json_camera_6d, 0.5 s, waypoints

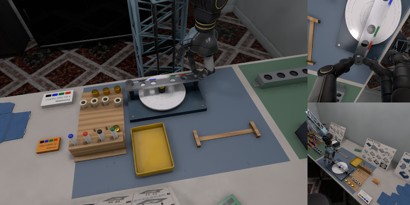R 165 -119 747, 5 63 77, -45 -68 58, 22, tips 0 -24 175, 30 95 176, 0 21 178, -30 95 176. Base. Camera 620, -6 -64 -77
{"arm": {"position": [0.165, -0.119, 0.747], "rotation": [-0.890, 0.381, -0.252, -0.454, -0.676, 0.580], "gripper": 0.022, "thumb": [0.000, -0.024, 0.175], "index": [0.030, 0.095, 0.176], "middle": [0.000, 0.021, 0.178], "ring": [-0.030, 0.095, 0.176]}, "base": [0.000, 0.000, 0.000]}

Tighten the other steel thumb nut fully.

{"arm": {"position": [0.165, -0.121, 0.746], "rotation": [-0.995, -0.029, 0.093, 0.082, -0.773, 0.629], "gripper": 0.008, "thumb": [0.000, 0.003, 0.164], "index": [0.030, 0.095, 0.176], "middle": [0.000, -0.018, 0.157], "ring": [-0.030, 0.095, 0.176]}, "base": [0.000, 0.000, 0.000]}
